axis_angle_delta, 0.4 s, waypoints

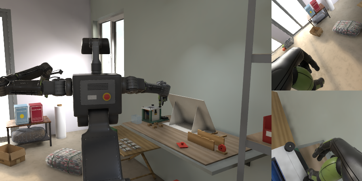R 555 -629 149, 1 1 -100, 83 -56 0, 29, tips 19 27 124, 24 71 126, 6 71 125, -10 40 66, -22 39 60. L 331 329 308, 0 0 -100, -94 -34 0, 9, tips 15 -29 124, 15 -64 125, 7 -44 74, -10 -40 66, -22 -39 60. Base. Camera -1391 128 571, 96 -25 -14, -26 -97 0

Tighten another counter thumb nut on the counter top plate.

right position: -2.5 0.1 -0.1; rotation: -0.28 0.53 0.80 0.2; gripper: 3.1; thumb: -0.8 -0.3 0.0; index: 0.0 0.1 0.0; middle: 0.0 0.0 0.0; ring: 0.0 0.0 0.0; little: 0.0 0.0 0.0
left position: -0.1 -0.2 0.1; rotation: 0.56 -0.82 -0.13 0.1; gripper: 0.9; thumb: 0.0 0.0 0.0; index: 0.0 0.0 0.0; middle: 0.0 0.0 0.0; ring: 0.0 0.0 0.0; little: 0.0 -0.1 -0.1
base: 0.0 0.0 -0.1
